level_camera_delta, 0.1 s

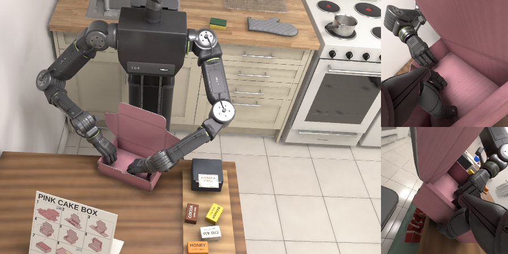R -210 1310 1051, -5 100 2, 93 5 -36, 11, tips 13 29 103, 18 53 105, 3 54 105, -10 54 101, -22 55 91. L -68 1313 983, 2 99 10, 92 2 -39, 47, tips 13 -8 104, 18 -68 105, 4 -67 104, -11 -70 102, -23 -71 91. Base. Camera 2148, 7 72 69, 99 -10 0

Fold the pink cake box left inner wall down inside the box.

R500500499500500500514t500489501i500507500m500506501r500507501l500507500 L501508501501500501499t500498500i500500500m500499501r500500500 B500500500
